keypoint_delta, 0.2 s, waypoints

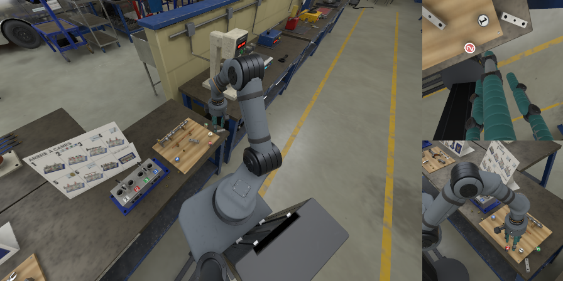R 38 674 590, 2 100 2, 30 -3 95, 50. Base. Camera 853, 0 81 58, 100 0 0

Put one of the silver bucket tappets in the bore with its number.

R477541528485500504507500496 B500500500
